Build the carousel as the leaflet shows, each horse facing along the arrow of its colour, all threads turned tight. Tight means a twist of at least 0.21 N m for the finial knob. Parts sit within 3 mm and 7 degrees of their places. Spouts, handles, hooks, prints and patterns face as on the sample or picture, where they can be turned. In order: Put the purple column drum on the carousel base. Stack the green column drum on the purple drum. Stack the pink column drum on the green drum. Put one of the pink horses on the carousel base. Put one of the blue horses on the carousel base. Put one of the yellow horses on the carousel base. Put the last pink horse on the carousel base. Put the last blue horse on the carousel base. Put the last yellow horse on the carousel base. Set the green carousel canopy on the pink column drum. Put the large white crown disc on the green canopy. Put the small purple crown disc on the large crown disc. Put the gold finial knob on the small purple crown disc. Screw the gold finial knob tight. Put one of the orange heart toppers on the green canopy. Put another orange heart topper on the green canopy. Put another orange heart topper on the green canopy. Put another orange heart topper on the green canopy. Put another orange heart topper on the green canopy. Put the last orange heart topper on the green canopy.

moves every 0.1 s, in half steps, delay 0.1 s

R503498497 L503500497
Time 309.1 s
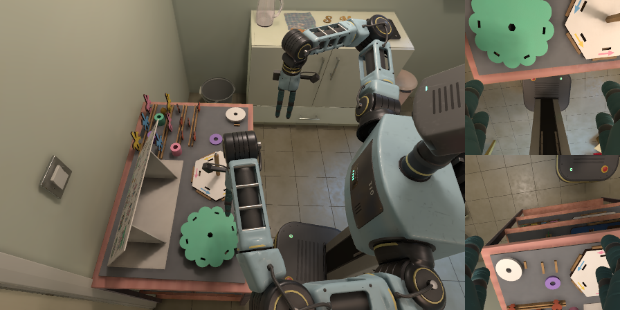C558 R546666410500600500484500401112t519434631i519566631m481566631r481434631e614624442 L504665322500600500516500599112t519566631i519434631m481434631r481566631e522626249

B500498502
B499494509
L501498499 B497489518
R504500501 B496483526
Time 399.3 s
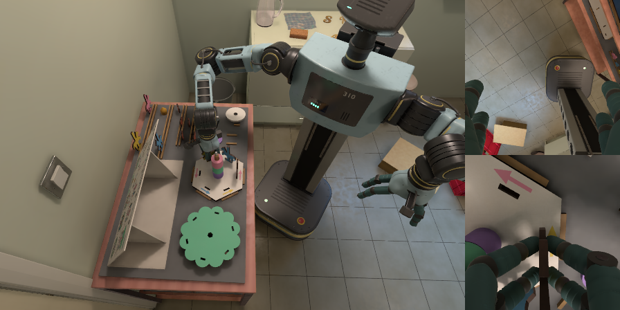C558 R478714384500600502454498589001t518492630i519509631m481509631r481492631e477664459 L601654309500600500416500555112t519566631i519434631m481434631r481566631e672628314

R500498503t500494500i500507500m500507500r500492500
R500494503t500489501i500510500m500510500r500489500
R501482501t500491501i500508500m500508500r500492500
R501464501t500495501
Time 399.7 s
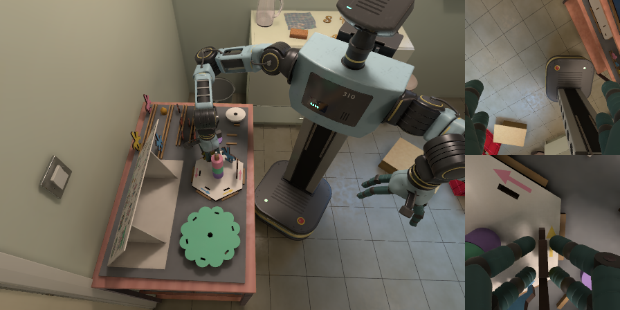C558 R478714384500600502454498589017t518483630i519516631m481516631r481483631e477663459 L601654309500600500416500555112t519566631i519434631m481434631r481566631e672628314

R501432501i500501500r500499500
R500402503e487472490
R494388508500504500500e485454493
R484392518500512500500e487444504
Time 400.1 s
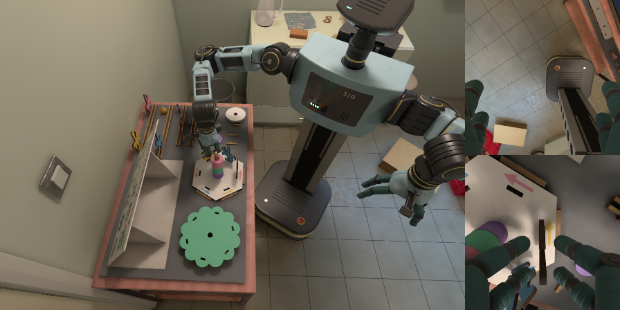C558 R477703384500600502454498589022t518481631i519519631m481519631r481481631e476661459 L601654309500600500416500555112t519566631i519434631m481434631r481566631e672628314

R460420542500530500500e500420540
R437450564500550500500e515380567
R414476587501572499500e534334581
R398490599500590500500e550326571
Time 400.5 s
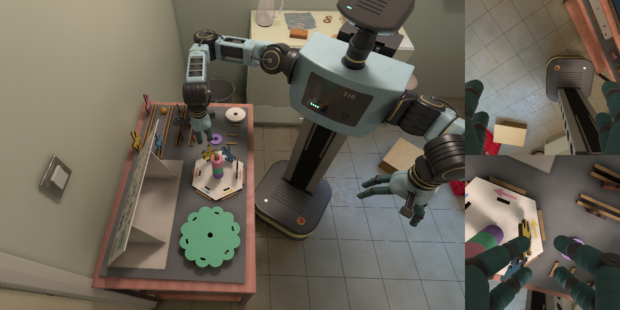C558 R471691391500600502471498596022t518481631i519519631m481519631r481481631e475648464 L601654309500600500416500555112t519566631i519434631m481434631r481566631e672628314

R391494603499602501500e556356554
R390496605497608503500
R393496602499610504500
R396498602500610503500
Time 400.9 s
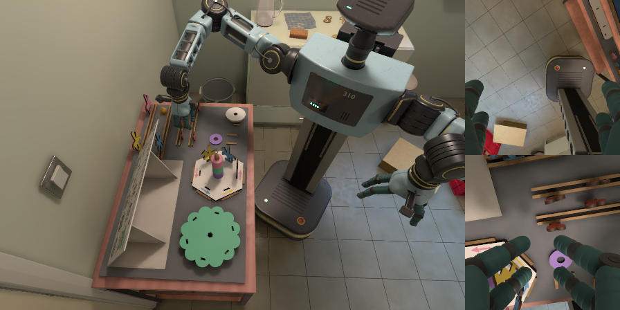C558 R453690407502600501526498597022t518481631i519519631m481519631r481481631e483624474 L601654309500600500416500555112t519566631i519434631m481434631r481566631e672628314

R398500599500610503500
R398500599500610503500
R398500599500610503500
R400502601503610503500
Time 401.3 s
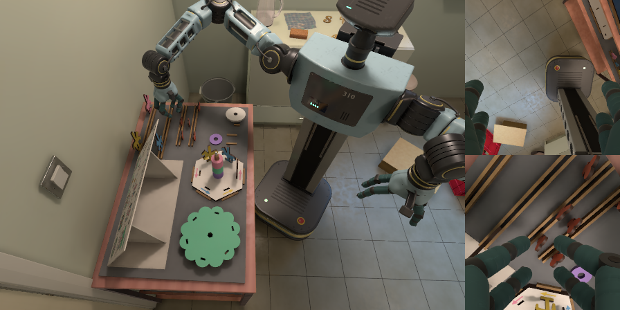C558 R436690423502600499577499563022t518481631i519519631m481519631r481481631e488617476 L601654310500600500416500555112t519566631i519434631m481434631r481566631e672628314

R396502602503608503500
R393504605503608503500
R394504603501600501500
R400504598501590501500
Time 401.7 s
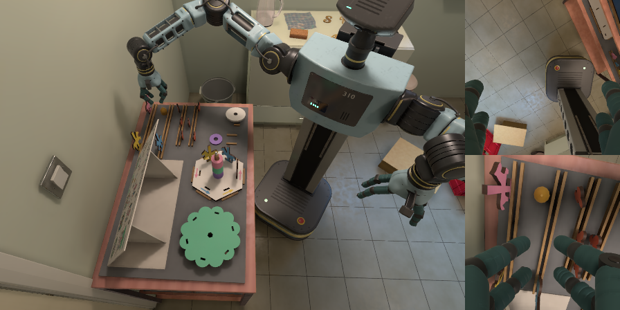C558 R419690439500600499600500508022t518481631i519519631m481519631r481481631e486619475 L601654310500600500416500555112t519566631i519434631m481434631r481566631e672628314

R421506580501570501500
R444510560503550500500
R470510535503528500500
R488508517
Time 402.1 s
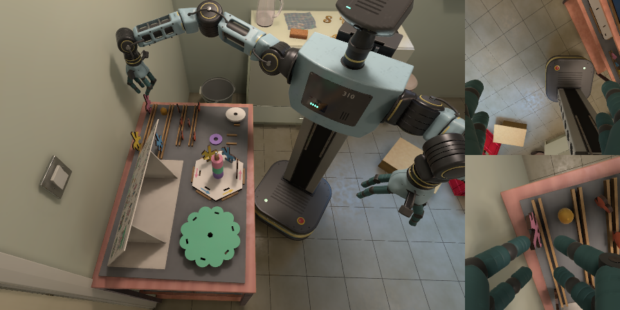C558 R406691452500600499595500470022t518481631i519519631m481519631r481481631e480627471 L601654310500600500416500555112t519566631i519434631m481434631r481566631e672628314

hold
hold
hold
hold
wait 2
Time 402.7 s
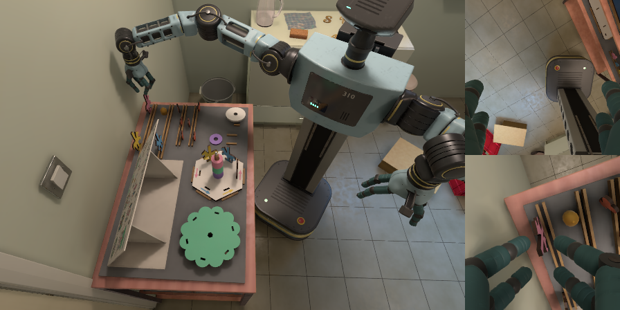C558 R404692453500600500594500467022t518481631i519519631m481519631r481481631e479630470 L601654310500600500416500555112t519566631i519434631m481434631r481566631e672628314

R506498500
R507498499
hold
hold
hold
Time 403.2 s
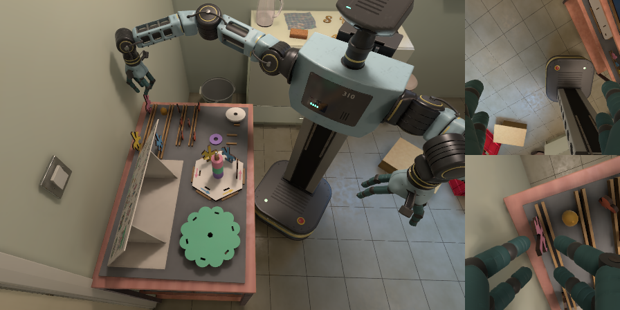C558 R405692453500600500594500467022t518481631i519519631m481519631r481481631e479629470 L601654310500600500416500555112t519566631i519434631m481434631r481566631e672628314

R501502499500490500500
R497506497500478500500
R493516493500460500500
R490528490500448500500
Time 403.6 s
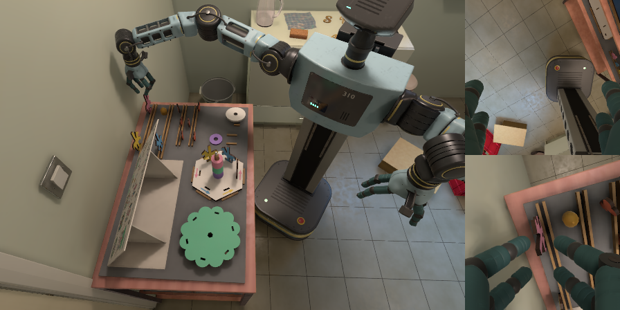C558 R404693452500600500596500473022t518481631i519519631m481519631r481481631e479630470 L601654310500600500416500555112t519566631i519434631m481434631r481566631e672628314

R492554491500454500500
R496576496500470500500
R500588497
R503588500
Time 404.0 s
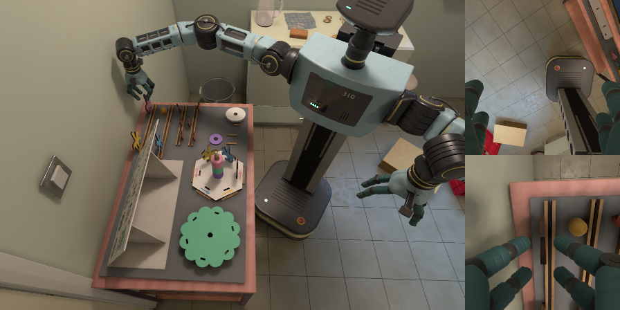C558 R403702451501600500600499496022t518481631i519519631m481519631r481481631e477638468 L601654310500600500416500555112t519566631i519434631m481434631r481566631e672628314

R503572500
R503554500
R503532500
hold
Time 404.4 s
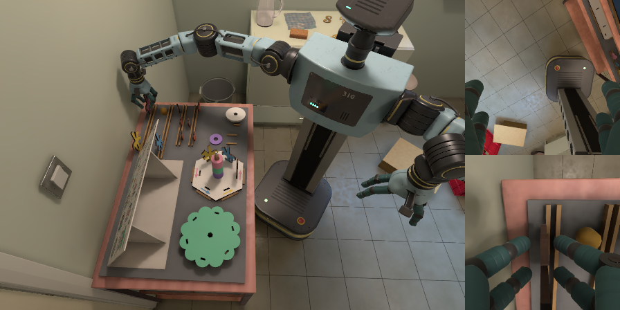C558 R403713451501600500600499497022t518481631i519519631m481519631r481481631e477645467 L601654310500600500416500555112t519566631i519434631m481434631r481566631e672628314

hold
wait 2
Rt500505500i500496500m500495500r500505500
R503500500
Rt500505500i500496500r500505500
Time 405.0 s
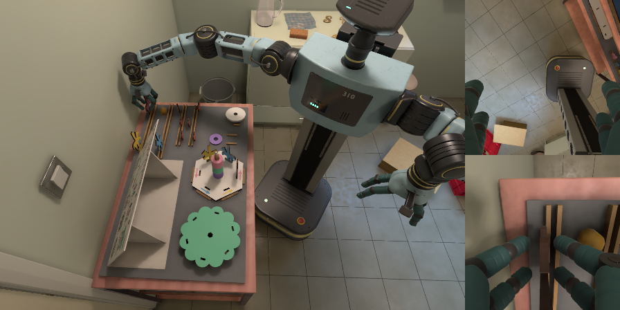C558 R403715451500600500600500497021t518481631i519518631m481519631r481481631e476646467 L601654310500600500416500555112t519566631i519434631m481434631r481566631e672628314

Rt500505500i500496500m500495500r500505500
Rt500505500i500496500m500495500r500505500
Rt500505500i500496500m500495500r500505500
Rt500505500i500496500m500495500r500505500
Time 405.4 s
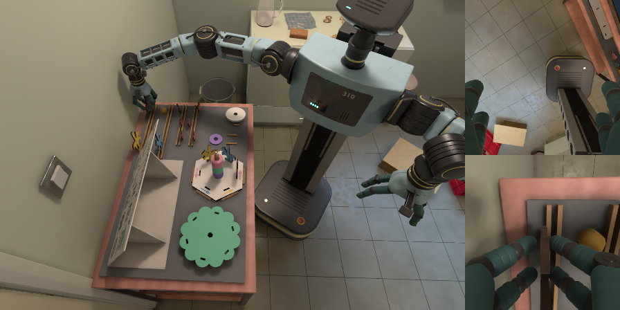C558 R403715451500600500600500497009t518488631i519513631m481513631r481488631e476647467 L601654310500600500416500555112t519566631i519434631m481434631r481566631e672628314

Rt500505500i500496500m500495500r500505500
Rt500501500i500498500m500499500r500501500
Rt500509496i500486494m500486493r500514493
Rt500517490i500473484m500473483r500527483
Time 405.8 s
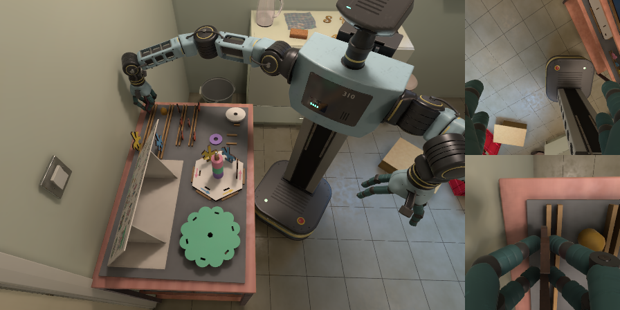C558 R403715451500600500600500497003t518492632i519511631m481510632r481491632e476647467 L601654310500600500416500555112t519566631i519434631m481434631r481566631e672628314

R504496501t500524484i500464474m500464473r500536473
R504480501m500465475r500535475
R506460500500498500500t500522486i500466476m500466475r500534475
R514434486501488501500
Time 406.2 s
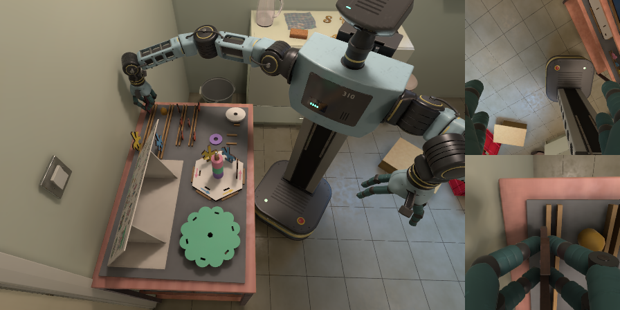C558 R403715451500600500600500497000t518494630i519509630m481508630r481493630e477646467 L601654310500600500416500555112t519566631i519434631m481434631r481566631e672628314

R527416468501474501500e511412514
R549408444503450500500
R567404423503430500500
R579406412503412500500
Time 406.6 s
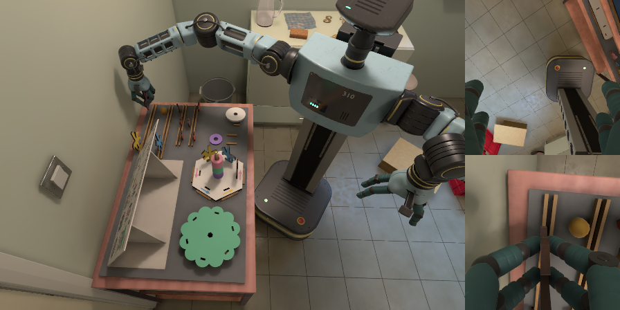C558 R405703446499600501600501510000t518494630i519509630m481508630r481493630e478634469 L601654310500600500416500555112t519566631i519434631m481434631r481566631e672629314

R583406408503404500500
R583410408504398501500
R579412409504396501500
R577414410504394501500
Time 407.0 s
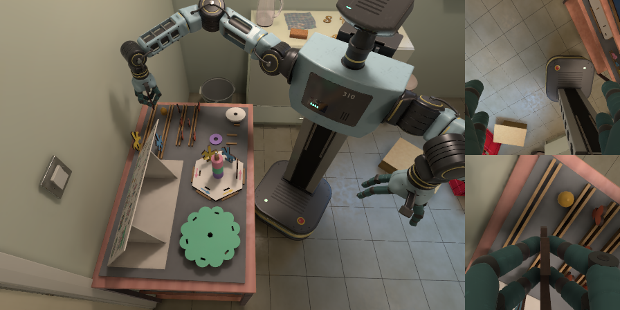C558 R417688432497600503583501556000t518494630i519509630m481508630r481493630e482621471 L601654310500600500416500555112t519566631i519434631m481434631r481566631e671629314

R573414412503392503500
R572416413501392504500
R572418416501394504500
R570418417500394506500
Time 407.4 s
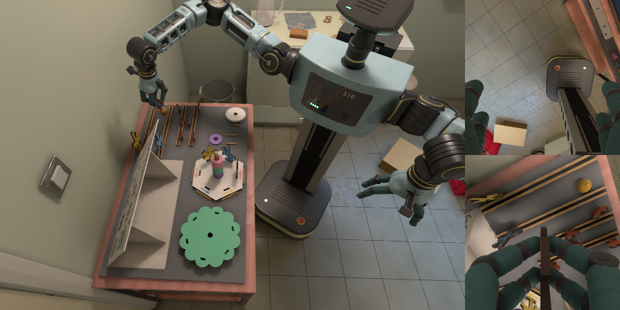C558 R429675417493600503537500593000t518494630i519509630m481508630r481493630e485616472 L601654309500600500416500555112t519566631i519434631m481434631r481566631e671629314

R570418417500394506500
R570420417499394504500
R569424419499394504500
R566442422497400503500
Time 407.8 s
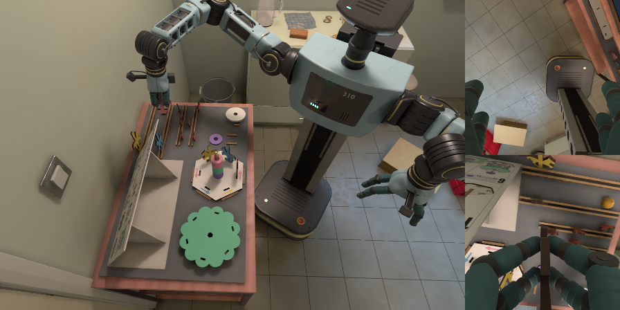C558 R439662403490599499480499598000t518494630i519509630m481508630r481493630e484615470 L601654310500600500416500555112t519566631i519434631m481434631r481566631e671629314

R563468424496406504500
R560510427494412503500
R559552429494416503500
R557588430496418501500
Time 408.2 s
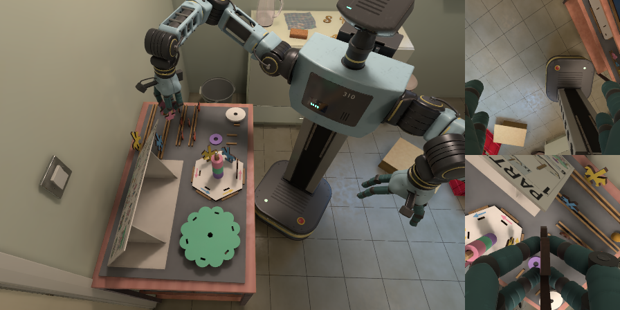C558 R449656391490599492433499574000t518494630i519509630m481508630r481493630e483612466 L601654309500600500416500555112t519566631i519434631m481434631r481566631e671629314

R557612430494422500500
R557626430494426500500
R557634430494430500500
R553636437494438500500
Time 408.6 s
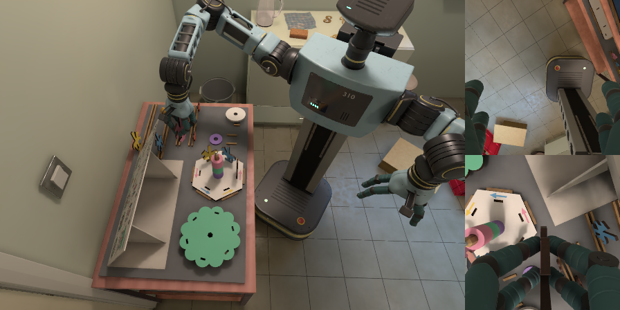C558 R458672379494599487408499539000t518494630i519509630m481508630r481493630e479614460 L601654309500600500416500555112t519566631i519434631m481434631r481566631e672629314

R549634444494448500500
R536630459494462500500
R524624473494476500500
R513604487
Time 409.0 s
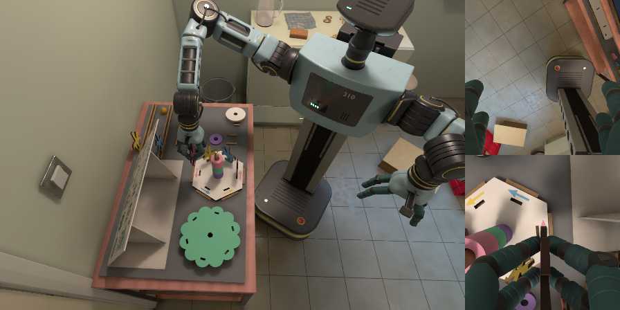C558 R466694369498599485400499510000t518494630i519509630m481508630r481493630e476615450 L601654309500600500416500555112t519566631i519434631m481434631r481566631e672629314

R507578496496494499500
R503546500
hold
hold
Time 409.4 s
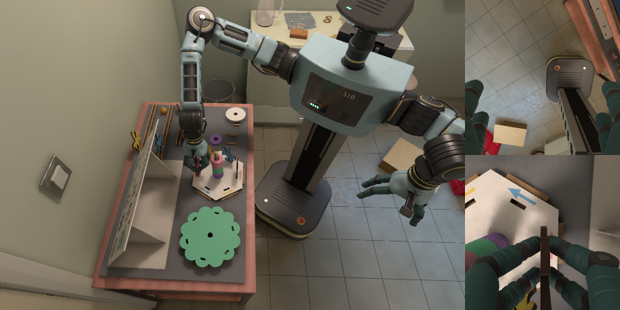C558 R467708367500599483400500504000t518494630i519509630m481508630r481493630e474617444 L601654309500600500416500555112t519566631i519434631m481434631r481566631e672629314

hold
Rt500521487i500466475
hold
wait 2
R499498504
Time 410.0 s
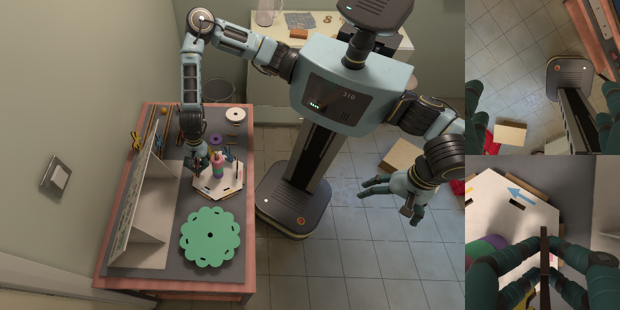C558 R467709367500598483400500504000t518493630i519509630m481508630r481493630e474618444 L601654309500600500416500555112t519566631i519434631m481434631r481566631e672629314

hold
hold
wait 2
R500502503
R501506504500500503500
